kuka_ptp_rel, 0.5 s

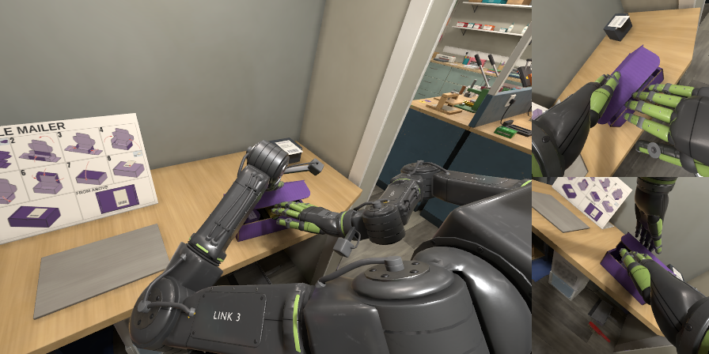R joints 66 7 -94 124 15 -95 91, 341 117 965, 18 18 -97, 91 34 24, 29, tips 56 104 74, 27 143 97, 5 152 100, -17 146 95, -40 123 85. L joints 42 42 -35 124 52 -95 37, 434 165 1004, -13 -4 -99, -95 31 11, 28, tips 55 -104 74, 27 -142 98, 4 -152 104, -18 -145 97, -39 -123 85. Torso joints 471. Base. Camera 8 404 1454, 73 -37 -58, -39 -91 10

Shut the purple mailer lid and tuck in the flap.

R: PTP_REL {A1 -0.66, A2 -0.73, A3 -0.61, A4 1.14, A5 -0.81, A6 -1.81, A7 0.68}
R: GRIP(33.6)
R: SET_middle({middle_x -1.3, middle_y -2.5, middle_z 6.6})
R: SET_ring({ring_x -1.2, ring_y 1.0, ring_z 0.5})
L: GRIP(12.9)
L: SET_index({index_x -0.6, index_y -2.2, index_z -0.7})
